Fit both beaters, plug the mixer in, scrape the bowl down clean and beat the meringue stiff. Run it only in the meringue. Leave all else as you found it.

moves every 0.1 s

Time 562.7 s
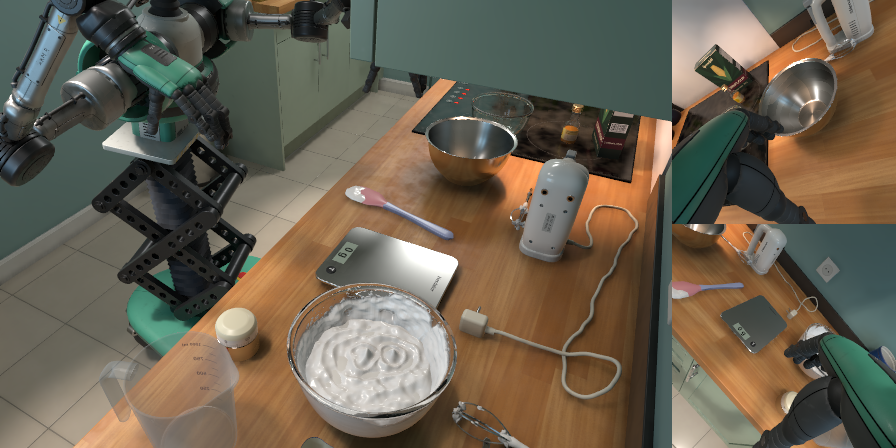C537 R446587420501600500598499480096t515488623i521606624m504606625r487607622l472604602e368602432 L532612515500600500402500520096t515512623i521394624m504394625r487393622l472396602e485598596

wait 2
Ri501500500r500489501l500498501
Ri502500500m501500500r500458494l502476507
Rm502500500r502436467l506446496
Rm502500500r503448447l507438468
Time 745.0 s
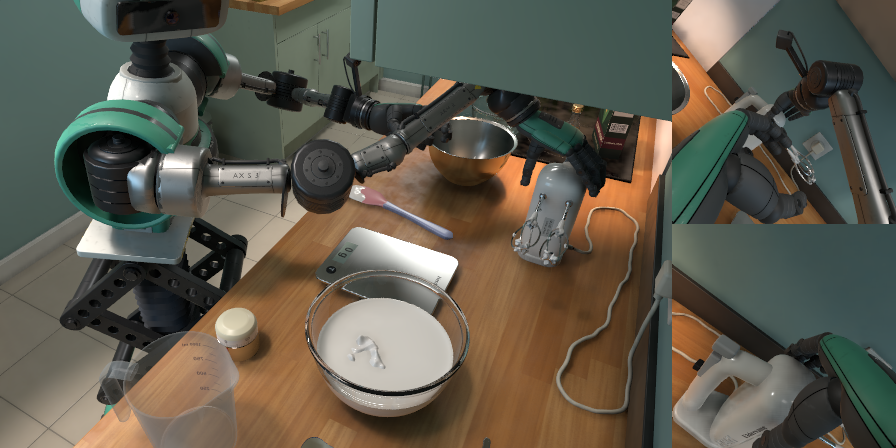C537 R598620431518598490585479452096t515491624i521606624m504604625r487603621l472602603e496602410 L540604447524500403403500476052t515487624i524420626m507420626r490460566l479461560e470631560

R500500499i500498501
Rt500504500i500494501m500497500r500497500l500501500
Rt500507500i500491501m500494500r500494500l501499501
Rt500507500i500493500r500494500
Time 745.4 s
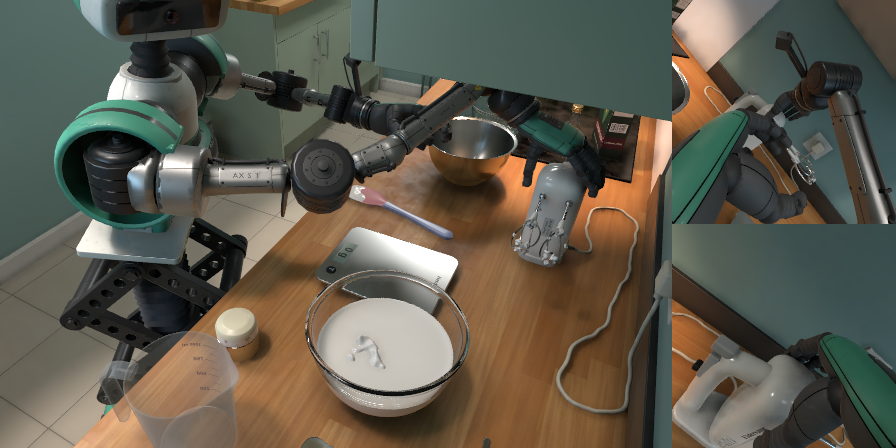C537 R598621431518598490585479452090t515495624i521599625m504600625r487600621l472603603e496602410 L540604447524500403403500476052t515487624i524420626m507420626r490460566l479461560e470631560

Rt500507500i500495500m500494500r500494500l501496502
Rt500507500i500499500m500494500r500494500
Rt500507500m500499500r500494500l500498501
Rt500503500r500494500l500498501
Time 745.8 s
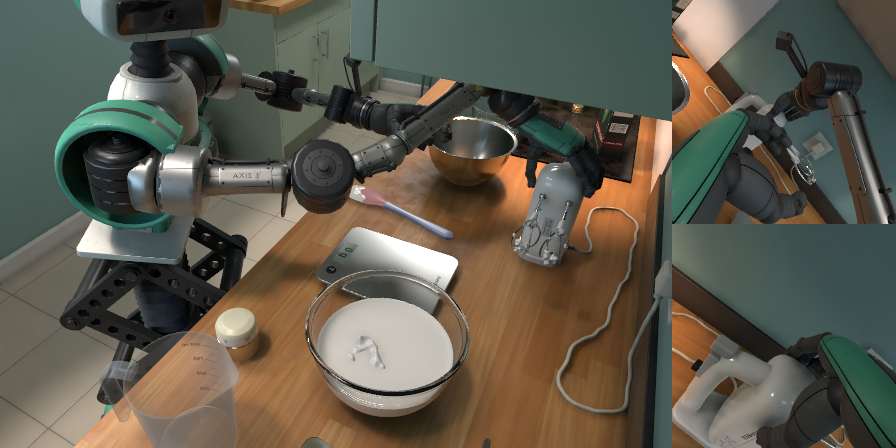C537 R598621431518598490585479452079t516502624i521596625m504596625r487593621l472599605e496602410 L540604447524500403403500476052t515487624i524420626m507420626r490460566l479461560e470631560

Rt500519500i500489501m500494500r500497501l500494503
Rt502539495i499478501m500487500r501494501l500493503
Rt504556486i499469499m500482499r501492501
hold
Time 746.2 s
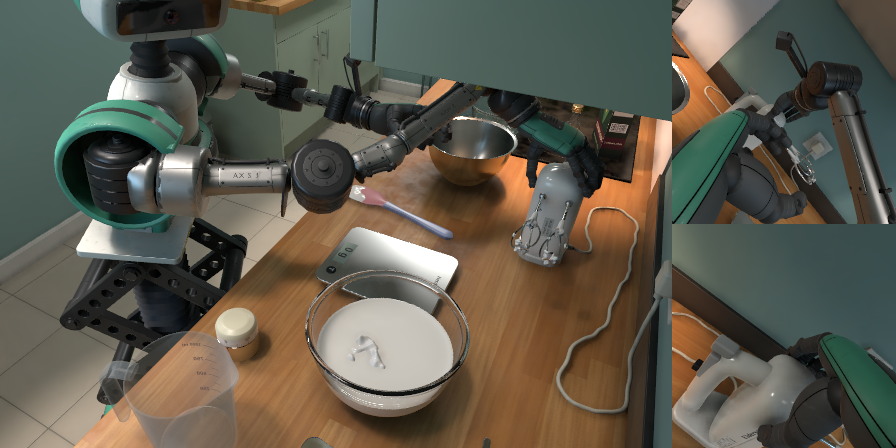C537 R598621431518598490586480452075t516505624i521594625m503595625r487593622l472592608e496602410 L540604447524500403403500476052t515487624i524420626m507420626r490460566l479461560e470631560

Rt504555485i499469498m501482499l500498501
Ri499468498
hold
hold
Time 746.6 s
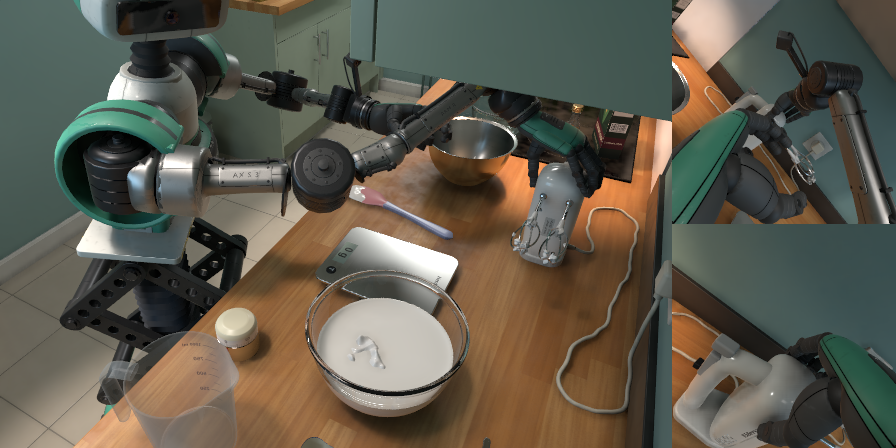C537 R598620431518598490586480452074t516505625i522594625m504595625r487593622l472590609e496602410 L540604447524500403403500476052t515487624i524420626m507420626r490460566l479461560e470631560

hold
hold
R499495500
R499491500
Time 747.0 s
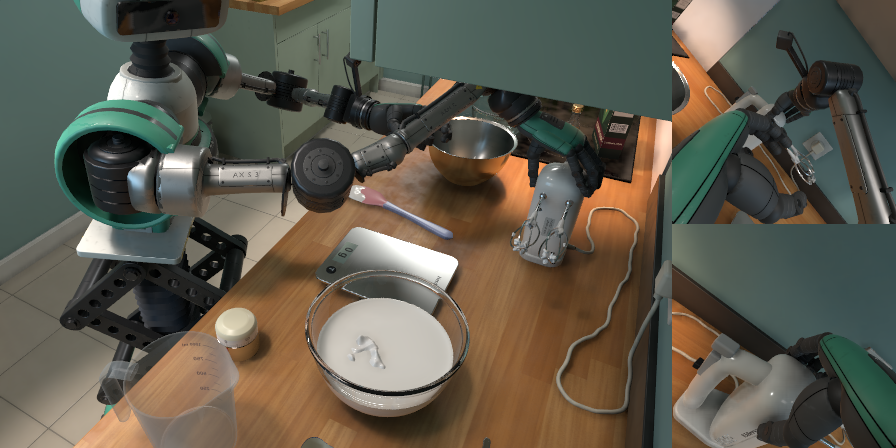C537 R598620431517598490586480452074t516505625i522594625m504595625r487593622l472590609e496602410 L540604447524500403403500476052t515487624i524420626m507420626r490460566l479461560e470631560

R500486500
R499482501
R498485501
R497489501
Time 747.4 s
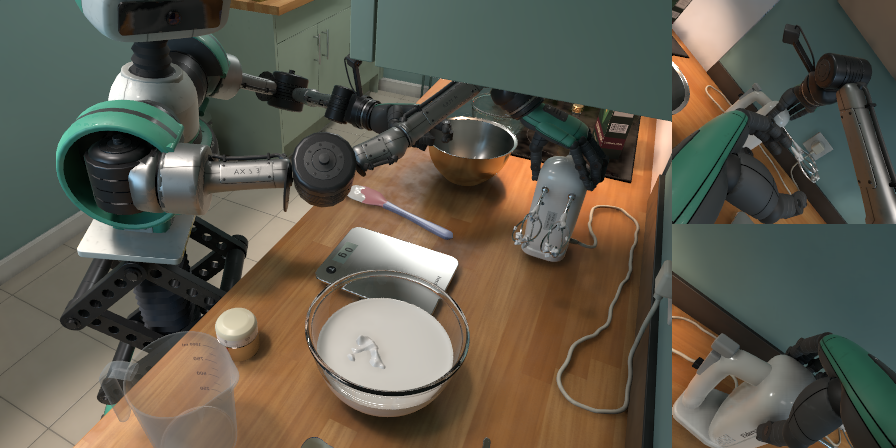C537 R599617431517598490586480452074t517505625i522594625m504594625r487592622l472590609e496600411 L540604447524500403403500476052t515487624i524420626m507420626r490460566l479461560e470631560

Rt502555484
hold
hold
hold
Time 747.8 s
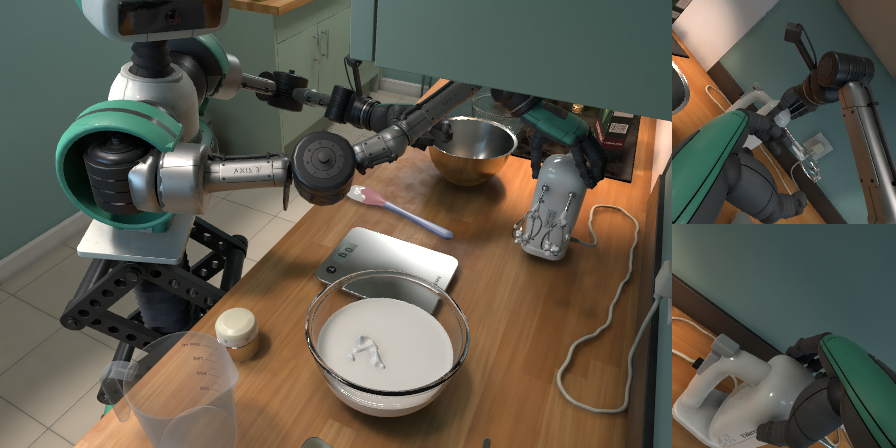C537 R599616431517598490586480452074t517505625i522594625m504594625r487592622l472590609e496599411 L540604447524500403403500476052t515487624i524420626m507420626r490460566l479461560e470631560

R497494500
R497493500
hold
Rt501555484r501493500
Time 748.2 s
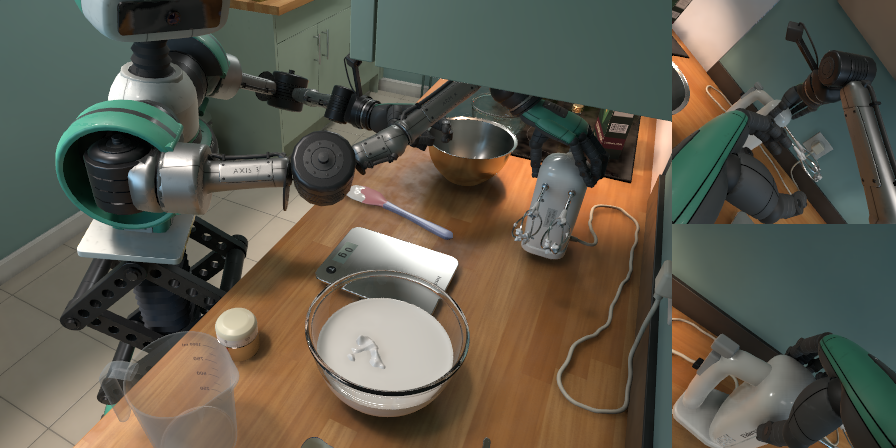C537 R598615431518598490586480452074t517505625i522594625m504594625r487592622l472590609e496599411 L540604447524500403403500476052t515487624i524420626m507420626r490460566l479461560e470631560

hold
hold
R489488498500499499500
R480480496500498499500
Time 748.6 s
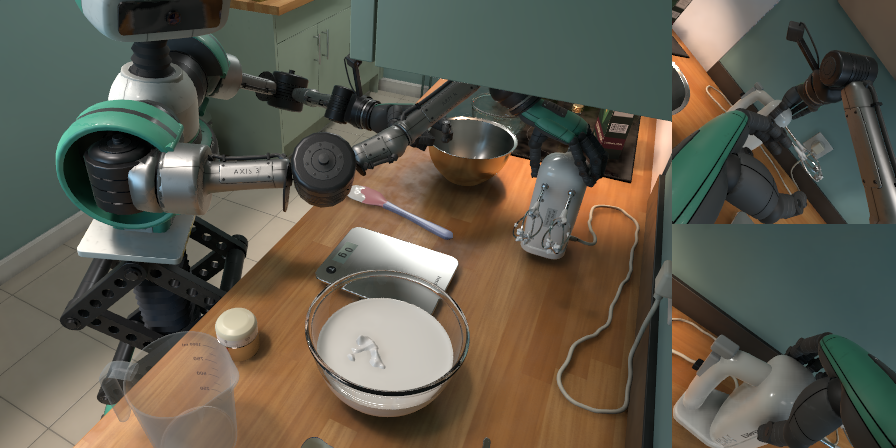C537 R597614431518598490586479453074t516505625i522594626m504594625r488593622l472590609e496600409 L540605447524500403403500476052t515487624i524420626m507420626r490460566l479461560e470631560

R472472493500496500500
R466468492500495501500e497503471
R463466492500495500500e496500470
R463467492500494501500
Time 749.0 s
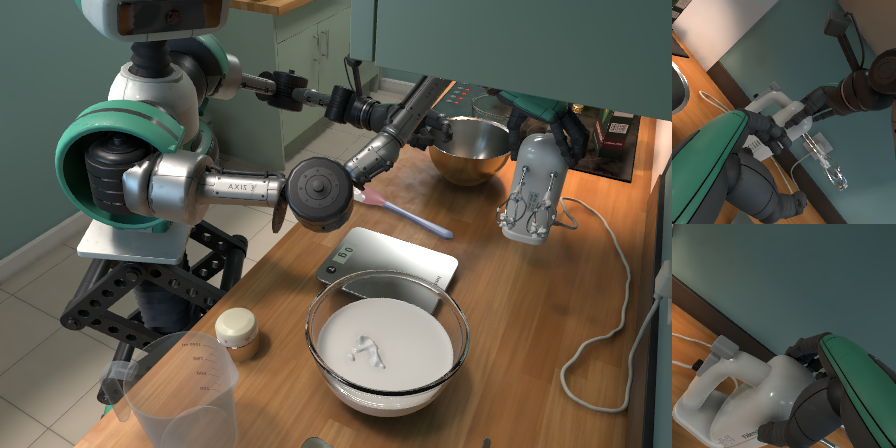C537 R584603428519598491588479459074t515505625i522594626m504594625r488593622l472590609e495603396 L540604447524500403403500476052t515487624i524420626m507420626r490460566l479461560e470631560

R462468492500494501500
R461470493500493501500
R460472493500493501500
R460473491500492501500
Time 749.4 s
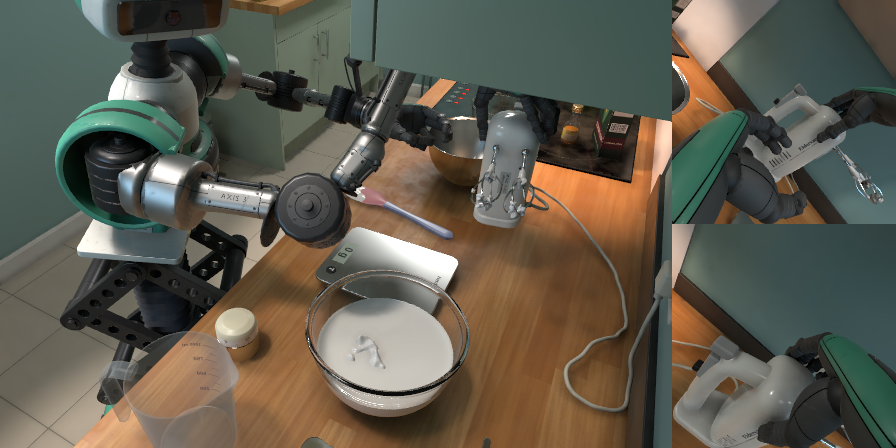C537 R568591425520598493592479468074t515505625i522594626m504594625r488593622l472590609e493603387 L540604447524500403403500476052t515487624i524420626m507420626r490460566l479461560e470631560

R459475488500491501500e492498476
R458479485500490501500e488493468
R459485480500489501500e481490457
R462490475501489501500e475489453
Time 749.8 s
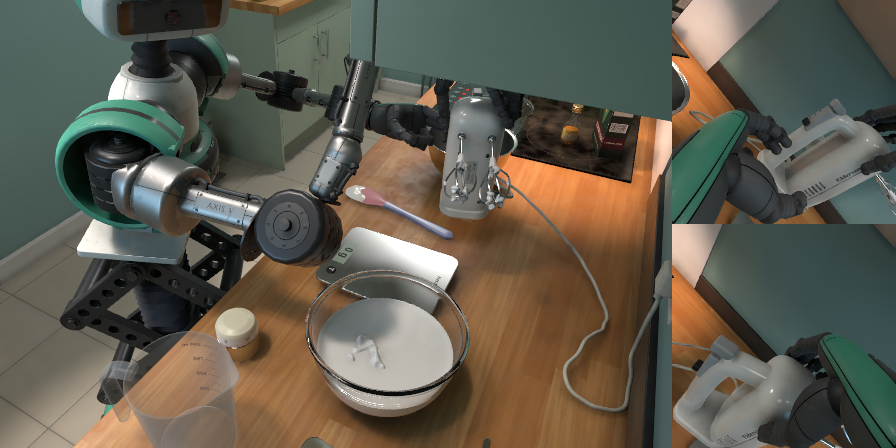C537 R551583419520598496596479482074t515505625i522594626m504594625r488593622l472590609e487601374 L540604447524500403403500476052t515487624i524420626m507420626r490460566l479461560e470631560

R469495475501491501500e473493457
R477498479500493501500e475496465
R488499488500496501500e485497481
R496497497
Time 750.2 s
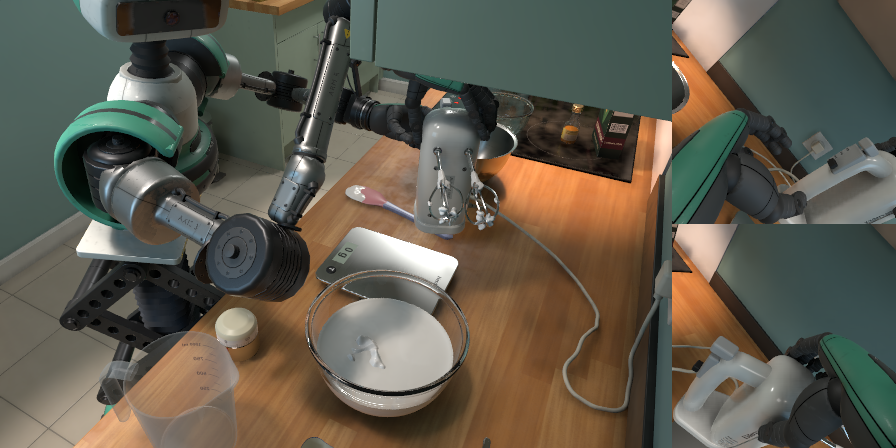C537 R541584410520598498598480492074t515505625i522593626m504594625r488593622l472590609e477599359 L540604447524500403403500476052t515487624i524420626m507420626r490460566l479461560e470631560

hold
hold
hold
hold
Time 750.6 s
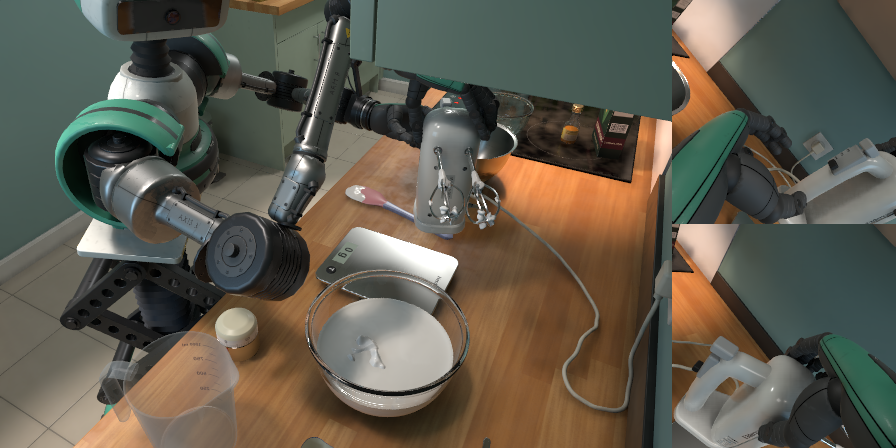C537 R542584411520598499598480492074t515505625i522593626m504594625r488593622l472590609e477599359 L540604447524500403403500476052t515487624i524420626m507420626r490460566l479461560e470631560

R498496499
Rt504555484i498469498
hold
R499496500
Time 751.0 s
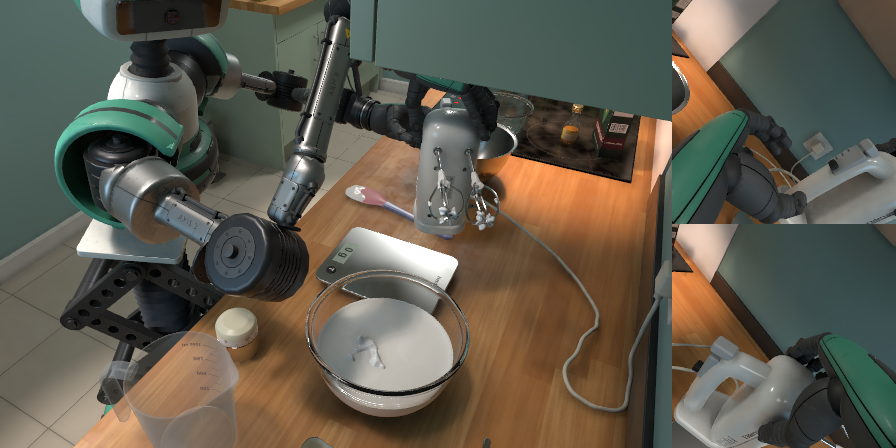C537 R542584410520598499598480492074t515505625i521594626m504594625r488593622l472590609e477599359 L540604447524500403403500476052t515487624i524420626m507420626r490460566l479461560e470631560

hold
hold
hold
hold
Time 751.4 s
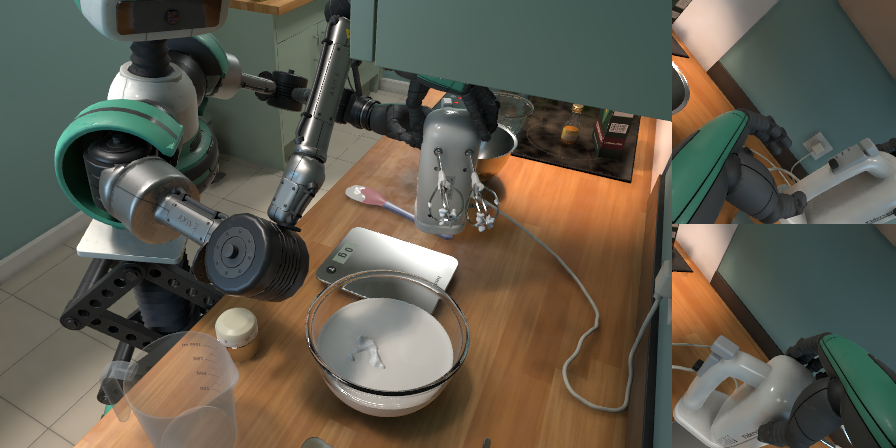C537 R542584410520598499598480492074t515505625i521594626m504594625r488593622l472590609e477599359 L540604447524500403403500476052t515487624i524420626m507420626r490460566l479461560e470631560

hold
L500500489
L501500477500500499500
L503501470
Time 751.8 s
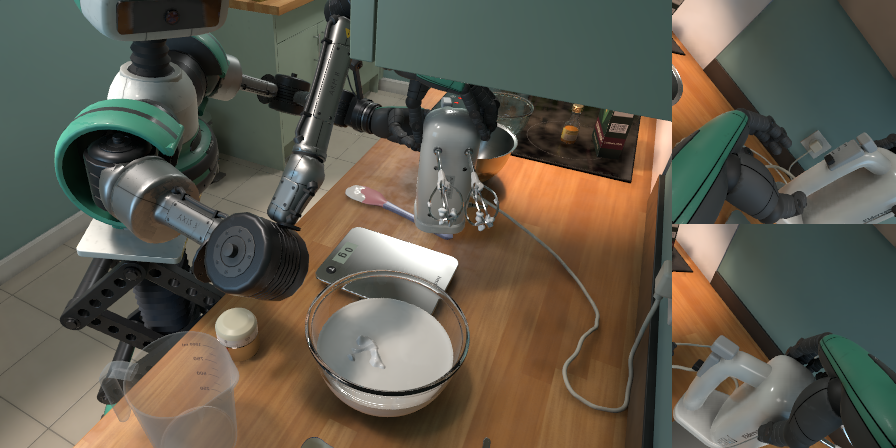C537 R542584410520598499598480492074t515505625i521594626m504594625r488593622l472590609e477599359 L540605442524500403403501476052t515487624i524420626m507420626r490460566l479461560e472633556

L504501469499499499500e514508471
L504500472
L504499477
L503498483
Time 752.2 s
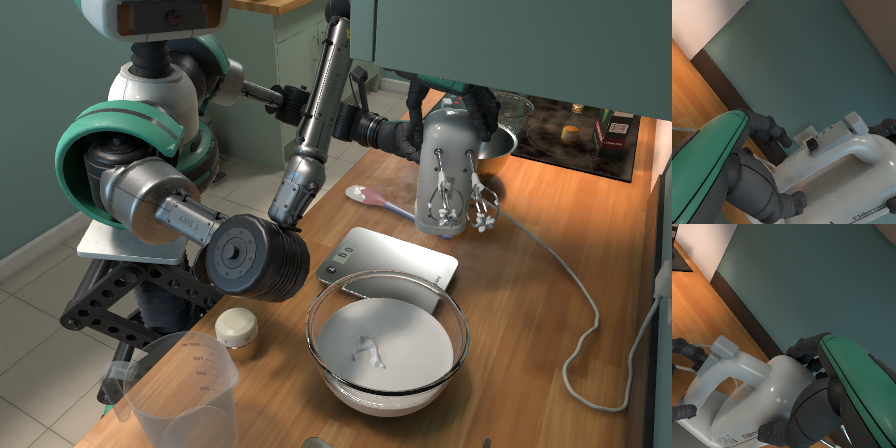C537 R542584410520598499598480492074t515505625i521594626m504594625r488593622l472590609e477599359 L543605430525499403403501475052t515487624i524420626m507420626r490460566l479461560e477635544

L501499487
L500499493
hold
hold
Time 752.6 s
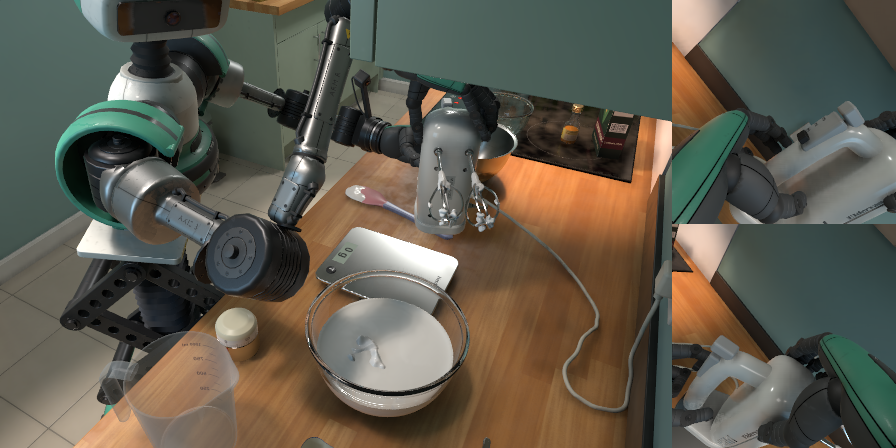C537 R542584410520598499598480492074t515505625i521594626m504594625r488593622l472590609e477599359 L543605426525499403403501475052t515487624i524420626m507420626r490460566l479461560e478636540

Lt500496500i500503500m500504500
Lt500494500i500505500m500506500
Li500505500
Rt505555484m502482498r500492500 Lt500496500i500506500m500506500
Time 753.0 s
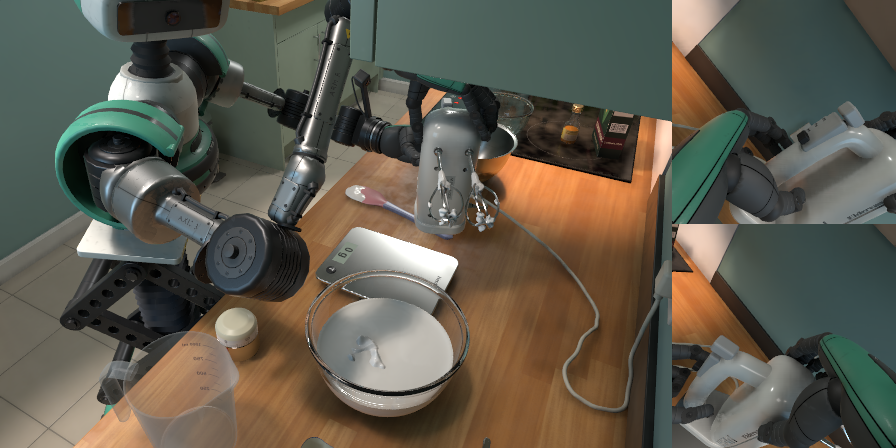C537 R542584410520598499598480492074t515505625i521594626m504594625r488593622l472590609e477599359 L543605426525499403403501475043t515482624i524424626m507425626r490460566l479461560e478636540

Lt500496500i500506500m500506500
Li500506500m500506500
Lt500496500i500506500m500506500
Lt500496500i500506500m500506500
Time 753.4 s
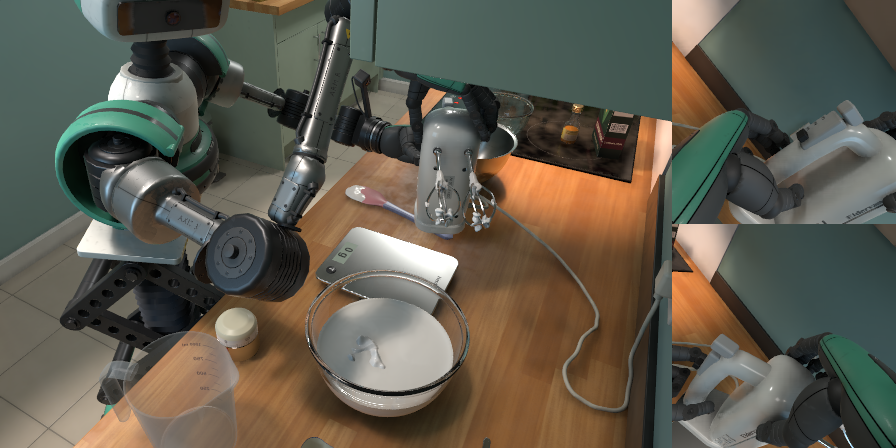C537 R542584410520598499598480492074t517505625i521594626m504594625r487592622l472590609e477599359 L543605426525499403403501475032t515478624i524431626m506432626r490460566l479461560e478636540

Lt500496500i500506500m500506500
Lt500496500i500506500m500506500
Lt500496500i500506500m500506500
Lt500496500i500502499m500506499
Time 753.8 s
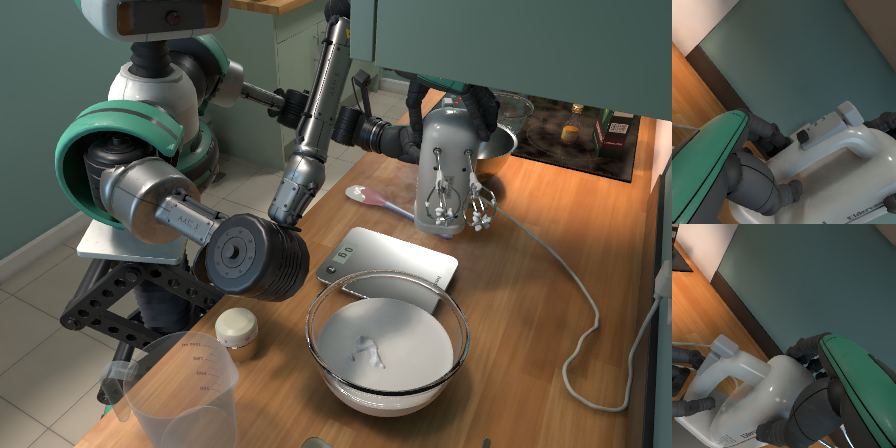C537 R542584410519598499598481492074t517504625i521593626m504594625r487592622l472590609e477599359 L544605426525499403403501475021t516474624i524438626m507439626r490460566l479461560e478636540

Rt502555484m501483498 Lt499495500m500504499
Lt499495500m500501499
Lt500495500
Lt501491498i499504499m499506498l500500499
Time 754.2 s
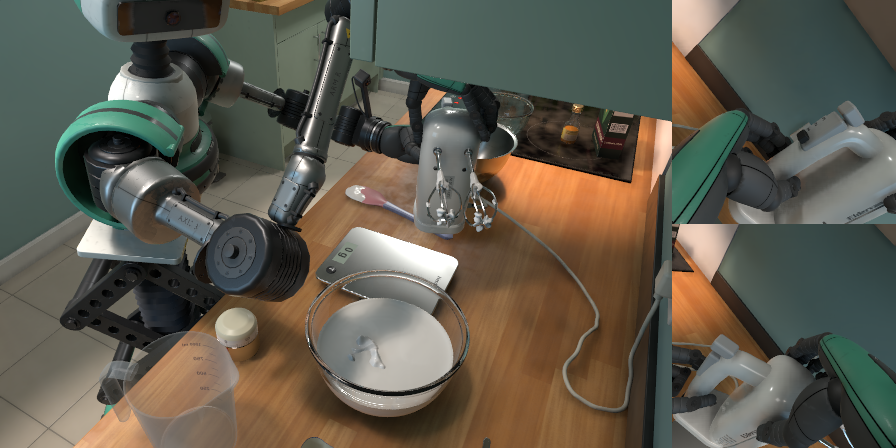C537 R542584410519598499598481492074t516504625i521593626m504594625r487592622l472590609e477599359 L543605426525499403403501475016t515470625i524438625m507440626r490460566l479461560e478636540

Lt503474489i497514495m499516492r500500498l500500498
Lt506459478i496522491m498524487r500500497l501500497
Lt506458475i496524489m498524486
R498495499500500499500 Lt505463478i496522490m498519489r500500497l501499497
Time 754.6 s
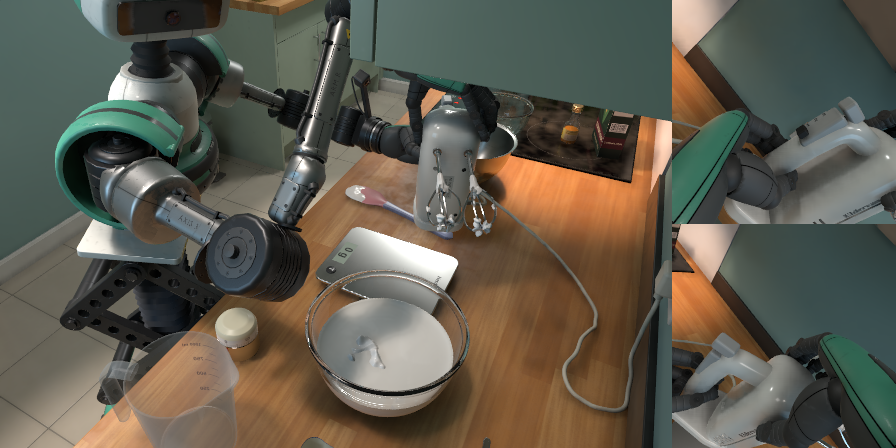C537 R542584411519598499598481492074t517504625i521593626m504594625r487592622l472590609e478599359 L543605426525499403403501475001t516461622i523443623m506448623r490459563l479461557e479636540

Lr500500497
Ll500500498
Rt500555484r501492500 L499500502500500500500t504463478i494520491m499516490r500499497l500500498
hold
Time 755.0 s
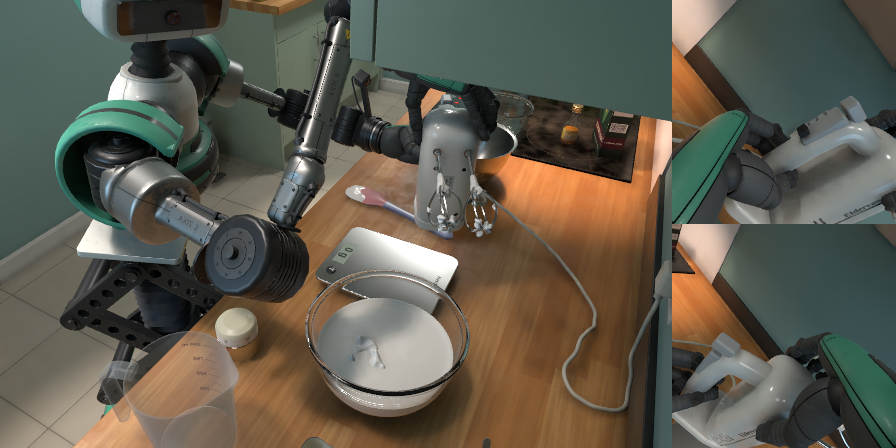C537 R542584411520598499598480493074t517504625i521593626m504594625r487592622l472590609e477599359 L543605426524499403403501476000t517461622i526444623m506449623r490458560l479460554e479635540

hold
Lt503464478i494521490m499515490r499499498l500499498
hold
hold
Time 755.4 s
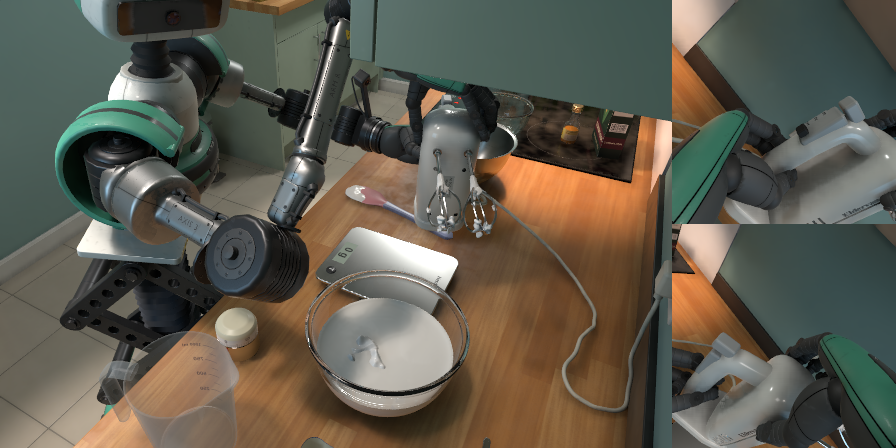C537 R542584411520598500598480493074t517504625i521593626m504594625r487592622l472590609e477599359 L543605425524499403403501476000t516460621i523443623m506449623r490457558l479459552e479636540

L500500503r500500498l500499499
R498498499t499543492i499477500m501487499r501494500
Rt499515500i499492501m500496500r500498500
Rt500499500i500501500m500501500r500501500
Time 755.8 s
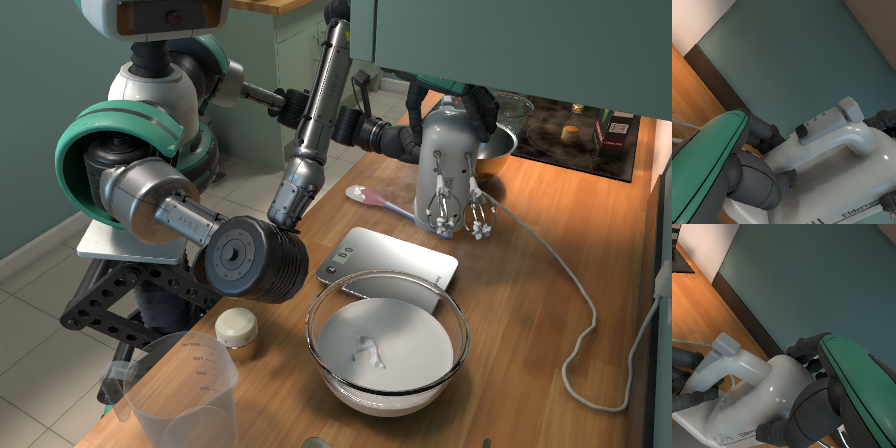C537 R542584411520598500598480492075t517504625i522594626m504594625r487592622l472590609e477599359 L543605426524499403403502476000t516460621i522443623m506449623r490456557l478458551e479636540

Rt500499500i500501500m500501500l500501499
Rt500499500i500502500m500502500r500503500l500502499
Rt500497499i500503500m500503500r500503500l500504499
Rt500495499i500506500m500506500r500506500l499507497 Lm499514491
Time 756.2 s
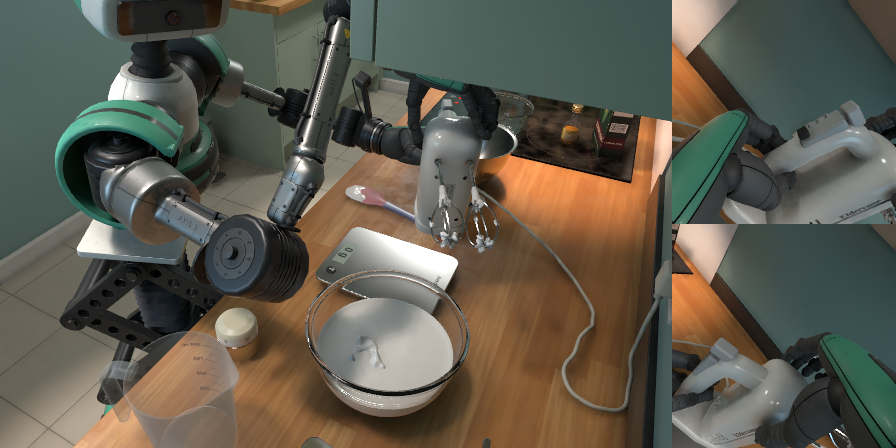C537 R542583410520598499598480492079t517502625i522596626m504596626r487594622l473590609e477599359 L544606426525501403403502475000t514462622i522444623m505450622r490456556l478458551e479635541

Rt499490499i500509499m500510500r500509500l499510496
Rt499487499i499507499r500509500l500511495 L498496500
Rt499488499i499504499r500508500l500509496
Rt499494499
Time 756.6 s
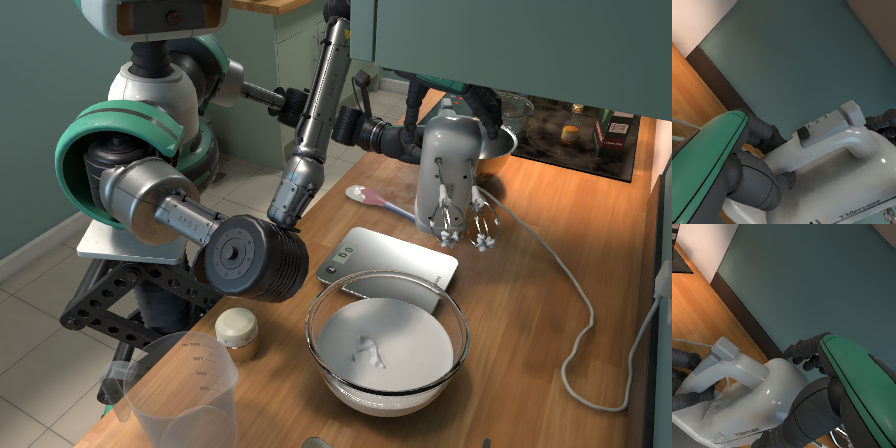C537 R542583410520598499598480492096t516488623i521605624m504606626r487604622l472602603e477599359 L543606426525501403403502475000t514462622i522444623m506450622r490456556l478458551e479635541

Rt499499500
hold
hold
hold
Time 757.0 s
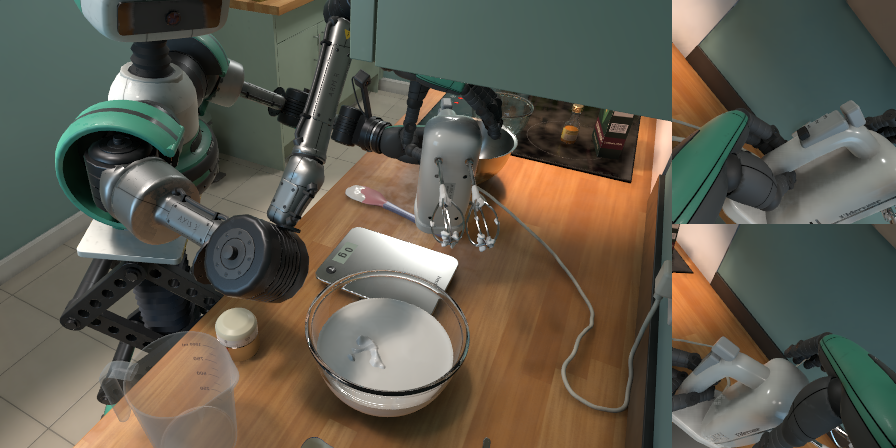C537 R542584410520598499598480492096t515487623i521606624m504606626r487607622l472604602e477599359 L543606426525501403403502475000t514462622i522444623m506450622r490456556l478458551e479635541

hold
R499499502 Lt505463478i497521489m499513492
hold
hold
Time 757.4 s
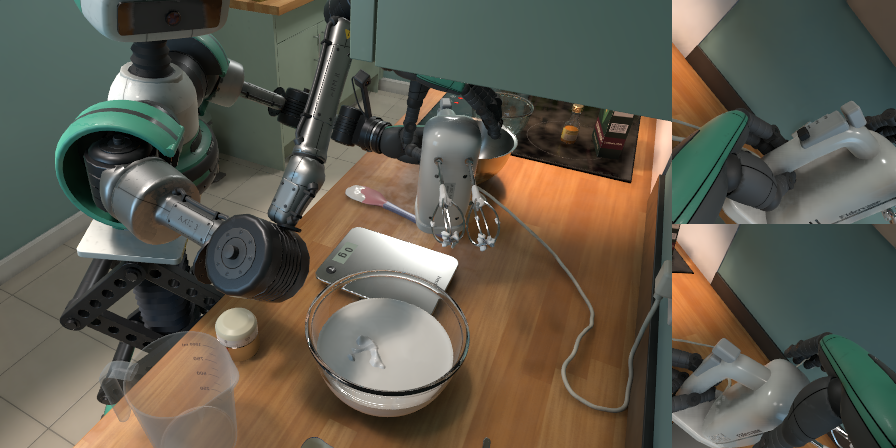C537 R542584411520598499598480492096t515487623i521606624m504606626r487607622l472604602e477599359 L543606426525501403403502475000t514462622i523444623m505450623r490456556l478458551e479635541

hold
R498499500
R498497500
R498491500e498489498
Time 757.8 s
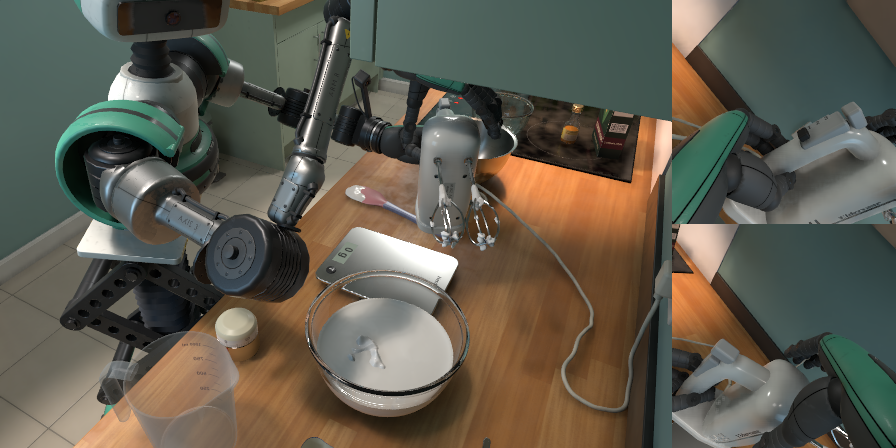C537 R542583410520598499598480492096t515487623i521606624m504606626r487607622l472604602e477599359 L543606426525501403403502475000t514462622i524445623m505450623r490456556l478458551e479635541

R499483501e497480498
R498472500500500500500e498472501
R497467496e495468500
R497469484e491477495
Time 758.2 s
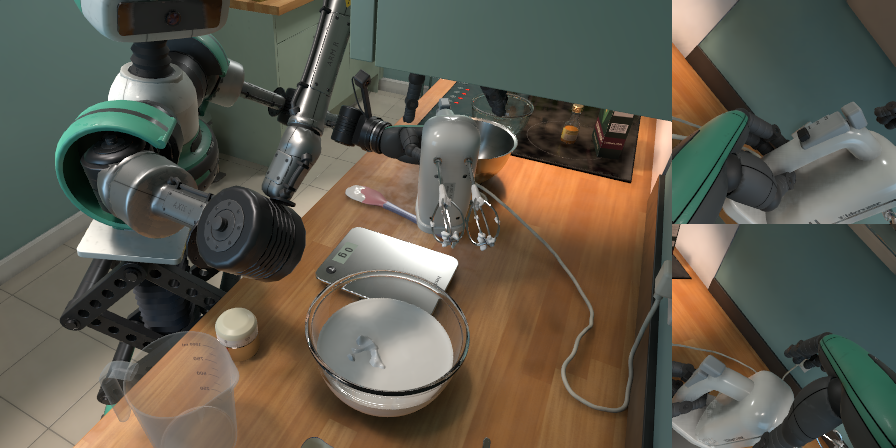C537 R541573410519598499598481492096t515487623i521606624m504606626r487607622l472604602e476588359 L543606426525501403403502475000t514462622i524445623m505450623r490456556l478458551e479635541

R496475470e488489490
R495487459e484500484
R493496453500500500500e479506479 L498495500500500499500
R489501452500499500500e474509476 L496490502504499498500
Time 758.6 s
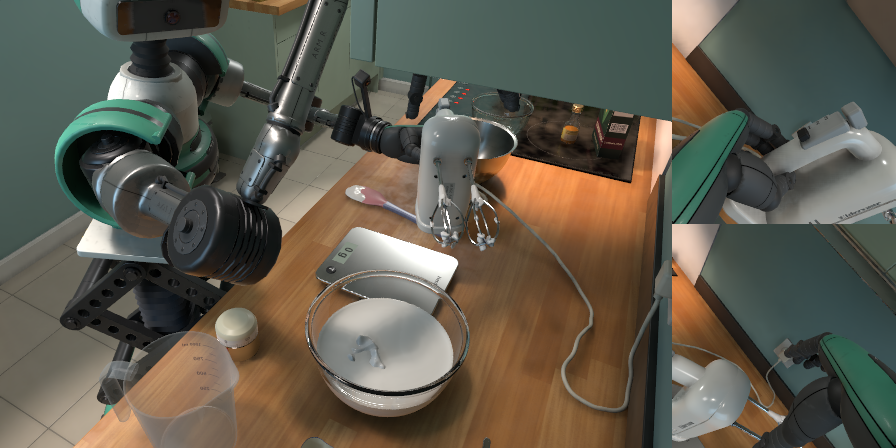C537 R540567394520598499598480493096t515487623i521606624m504606626r487607622l472604602e469587353 L543605426525502403403503475000t514462622i524445623m505450623r490456556l478458551e479634541

R482504457500496499500 L494484503509499497500
R470511469500492499500 L492479504513499495500e512469509
R460518481500489499500 L491474505516498494500e512463509
R455522491500488498500 L490473506517498494500e510463506
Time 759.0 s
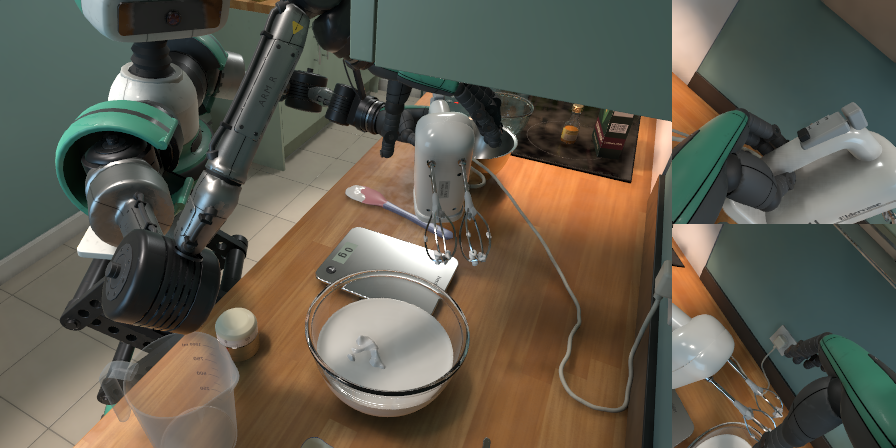C537 R528572379521598501598478503096t515487623i521606624m504606626r487607622l472604602e452593341 L541599428528520406404514475000t514462622i524445623m505450623r490456556l478458551e483622544

R453524499501487498500 L490474505517498494500e508465504
R452525503501486499500 L490476505517498494500e507466502
R455523503501487499500 L491475505517498493500e505466501
R463519502501489499500 L491475505516498493500e503467500
